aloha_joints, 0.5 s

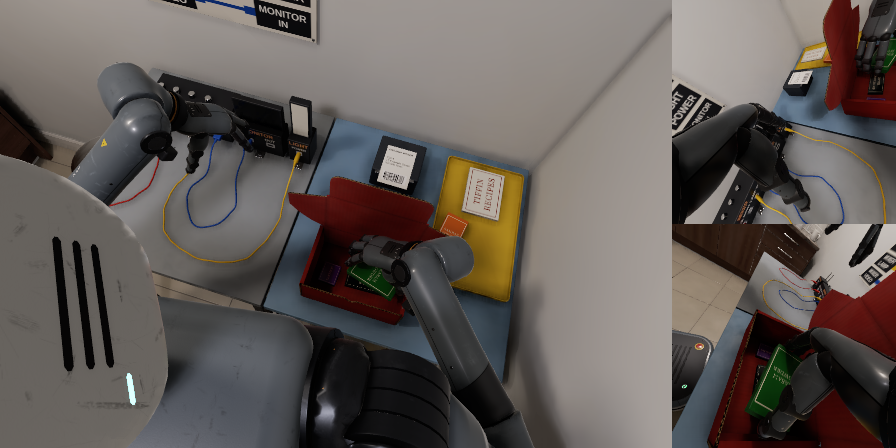R joints -26 48 -10 135 58 -64 -35, 339 -231 123, -4 -3 -100, 47 88 -5, 96, tips 17 -16 119, 29 107 123, 6 106 124, -17 100 121. L joints 17 31 -23 129 42 -92 3, 481 107 273, -6 7 -100, -68 73 9, 96, tips 17 13 122, 29 -106 123, 6 -107 125, -18 -107 121. Torso joints 774. Base. Camera 54 -155 950, 42 2 -91, 14 -99 4
[0.289, 0.543, -0.405, 2.254, 0.727, -1.602, 0.047, 1.00, 0.017, 0.013, 0.122, 0.029, -0.106, 0.123, 0.006, -0.107, 0.125, -0.018, -0.107, 0.121, -0.452, 0.842, -0.172, 2.354, 1.017, -1.115, -0.619, 1.00, 0.017, -0.016, 0.119, 0.029, 0.107, 0.123, 0.006, 0.106, 0.124, -0.017, 0.100, 0.121, 0.774, 0.000, 0.000, 0.000]

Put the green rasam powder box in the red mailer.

[0.289, 0.543, -0.404, 2.254, 0.727, -1.602, 0.047, 1.00, 0.017, 0.013, 0.122, 0.029, -0.106, 0.123, 0.006, -0.107, 0.125, -0.018, -0.107, 0.121, -0.360, 0.782, -0.316, 2.124, 1.032, -0.981, -0.831, 0.95, 0.017, -0.007, 0.122, 0.028, 0.093, 0.127, 0.006, 0.099, 0.125, -0.018, 0.100, 0.121, 0.774, 0.000, 0.000, 0.000]
